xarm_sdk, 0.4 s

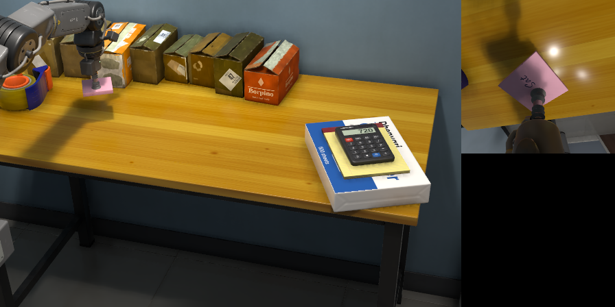R 701 -58 97, 1 0 -100, 4 -100 0, 0. Base. Camera -868 -934 1001, 80 27 -54, 30 -95 -3
arm.set_servo_cartesian([700.6, -58.0, 97.1, 179.8, -0.3, 2.1])
arm.set_gripper_position(0)
base.move(0.0, 0.0, 0.0)

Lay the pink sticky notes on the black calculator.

arm.set_servo_cartesian([654.1, -136.3, 115.3, 180.0, 0.0, 0.1])
